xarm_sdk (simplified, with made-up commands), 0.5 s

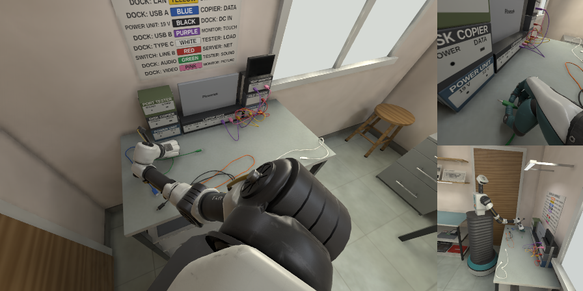R 555 -398 823, 45 -21 -87, -42 -91 0, 0, tips 18 35 107, 19 55 107, 7 45 63, -10 42 56, -22 42 51. Base. Head -56 48. Camera 42 -69 1496, 36 -55 -75, -83 -56 1
arm.set_servo_cartesian([555.0, -398.0, 823.3, 180.0, -30.0, -24.9])
arm.set_gripper_position(0)
arm.move_thumb(17.8, 35.2, 107.3)
arm.move_index(18.8, 55.5, 107.2)
arm.move_middle(6.8, 44.7, 62.9)
arm.move_ring(-10.0, 42.2, 56.0)
arm.move_little(-21.8, 41.5, 51.2)
base.move(0.0, 0.0, 0.0)
head.move(-56.0, 48.2)

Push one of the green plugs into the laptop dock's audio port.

arm.set_servo_cartesian([503.4, -473.6, 876.1, 182.8, -30.5, -30.5])
arm.set_gripper_position(3)
arm.move_thumb(20.4, 56.3, 92.4)
arm.move_index(22.8, 37.7, 95.0)
arm.move_middle(6.8, 44.7, 62.8)
arm.move_ring(-10.1, 42.4, 55.8)
arm.move_little(-21.1, 40.7, 51.8)
base.move(0.0, -0.1, 0.0)
